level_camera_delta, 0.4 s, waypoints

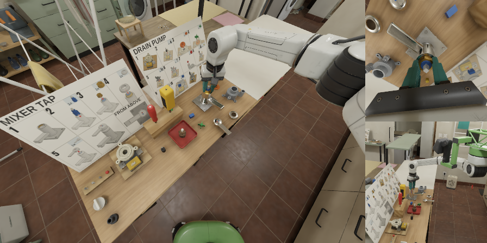R 127 465 422, 0 100 0, -100 0 -7, 30. Base. Head 0 63. Camera 575, 0 89 45, 100 0 0

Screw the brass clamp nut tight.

R500500499500577500471 B500500500 E500499
